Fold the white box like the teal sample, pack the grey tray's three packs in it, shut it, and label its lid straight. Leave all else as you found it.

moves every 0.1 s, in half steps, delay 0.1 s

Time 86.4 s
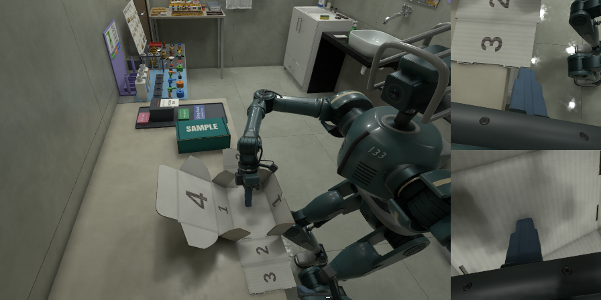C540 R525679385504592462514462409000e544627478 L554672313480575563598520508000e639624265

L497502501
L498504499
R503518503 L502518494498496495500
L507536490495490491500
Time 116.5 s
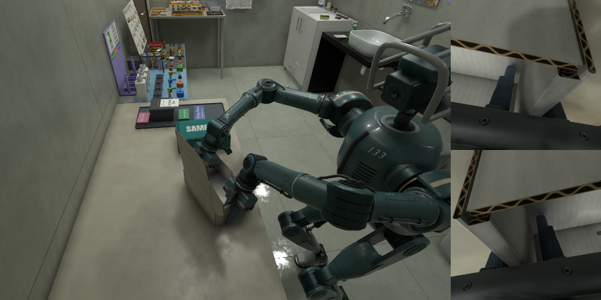C540 R476678416462590477555501416028e547618485 L507677369462589473554498416028e564599325

R500432500 L500442500
R502414501500500500540 L501422498499498502497
R510412511499508497540 L506416492502498501500
R523426523499518493540 L513422484504498500497
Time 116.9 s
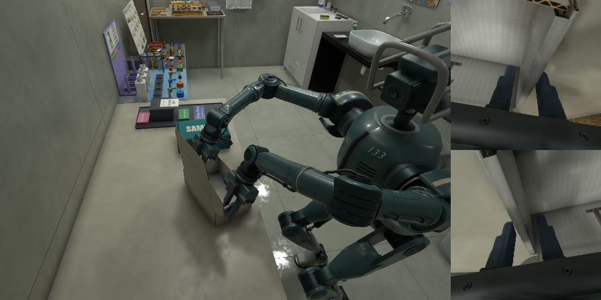C540 R477662416462590477554501416034e548610486 L507664369462588473555498416025e567592323

R540450544499534487540 L532442466509496500497
R556470561498550480540 L548462449513492499497
R567480573498558475540 L558470436518490499497
R572482575499560473540 L565474430520490498497e566488402
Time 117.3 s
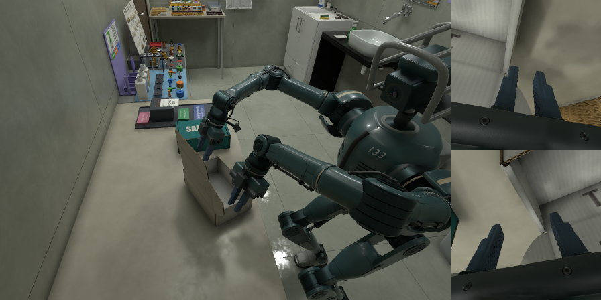C540 R488652429468594488522495403074e553605494 L516652359463591480559506419019e576587308

R574482576499560473536 L568476429520490498497e575494404
R572482575500560474500 L565476430520488500497
R572484575500562474500 L565474430520488500497
R573482573498560475500 L566474428520490498497
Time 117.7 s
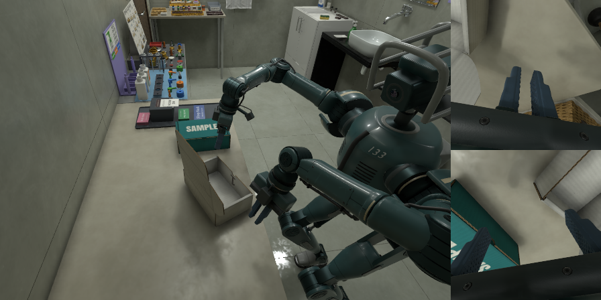C540 R501648443480598497482493402106e561602503 L529647346464593490564517425013e594588288

R572482570498558475500e543494542 L568474429520490498497
R566484564500554476500 L565474430520488500497
R551488548499542482500 L562476433518490499500
R533492534499528487500 L555478439518492499497
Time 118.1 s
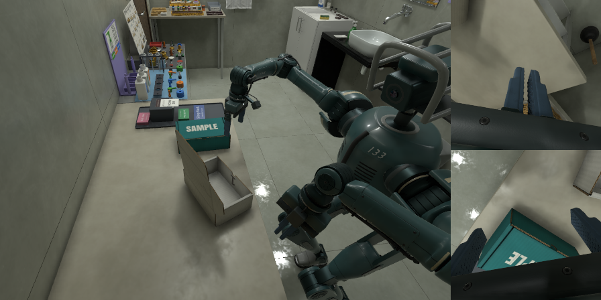C540 R516644457496600500444498417110e569602512 L543641331464593502569528434007e614597273

R516496518501514494500 L542484453513492499500
R505498504501506498500 L530490467507494499500
R500500500 L513494484503498497500
hold
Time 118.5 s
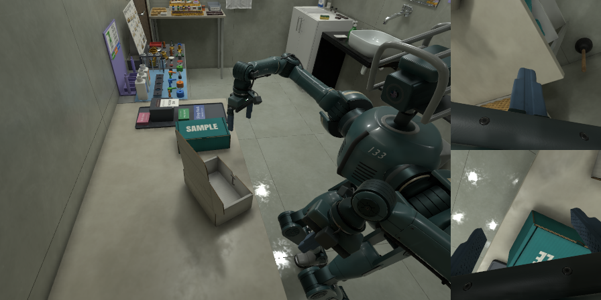C540 R519643460500600500436500423110e571602513 L552638322464593508572533439000e625605268

hold
hold
hold
B500498502
B499495505
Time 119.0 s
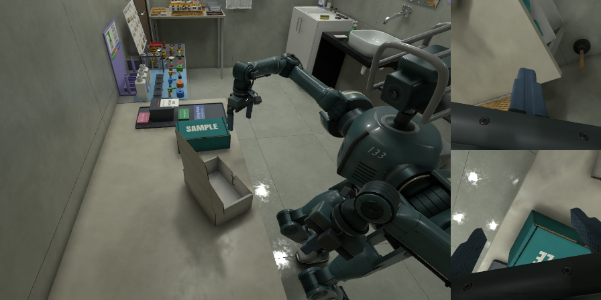C540 R519643460500600500436500423110e571602513 L552638322465593508572533439000e625604268

B499492509
B499489512
B498485516
B498482519
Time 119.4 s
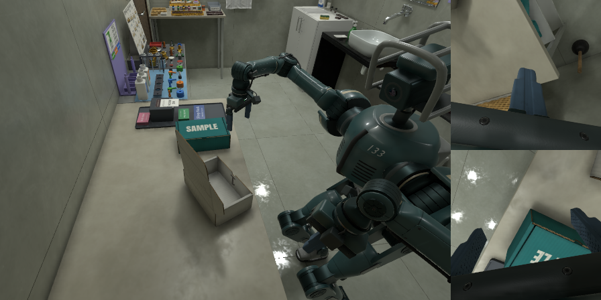C540 R517643460500600500439500421110e567602515 L554638324465593507575533442000e629604273

B498479523
B498476526
B497474529
B497471531
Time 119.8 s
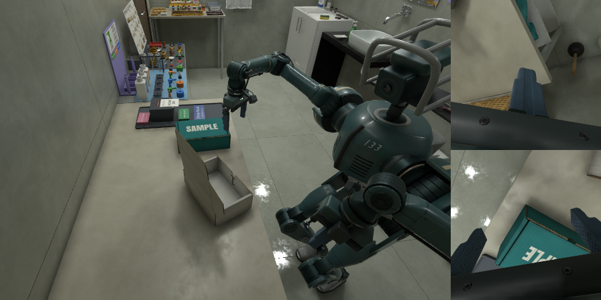C540 R513643461500600500444500417110e557602519 L559638327464593505578533447000e638604282

B497469534
B497467536
B496466538
B496464539
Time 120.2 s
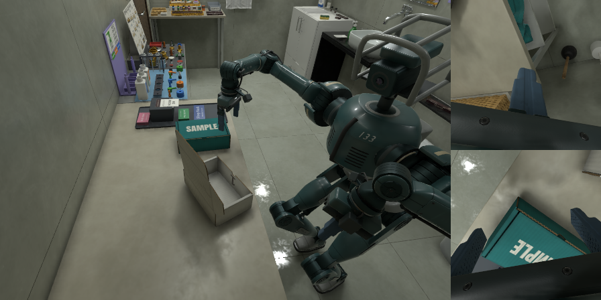C540 R505643461500600500454500411110e544602524 L567638334464593501584533457000e650604297

B497462541
B497461542
B497460543
B496460543
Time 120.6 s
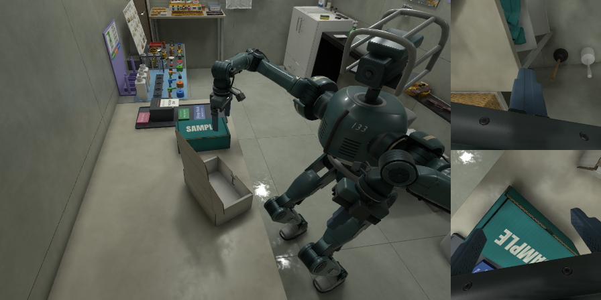C540 R498643461500600500465500406110e528602528 L575638342464593496589533467000e661604316

B496460543
B496461543
B497461543
B497462542
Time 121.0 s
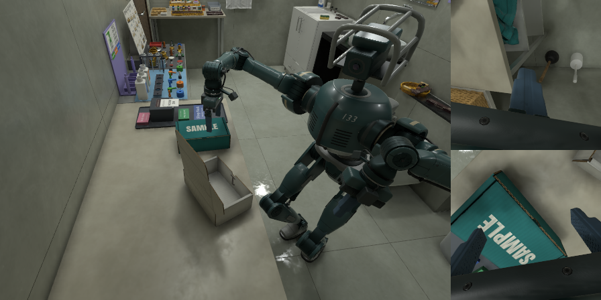C540 R491643459500600500476500403110e512602529 L581638350465593492592533478000e671604336

B497462541
B497464539
B497465538
B497467536
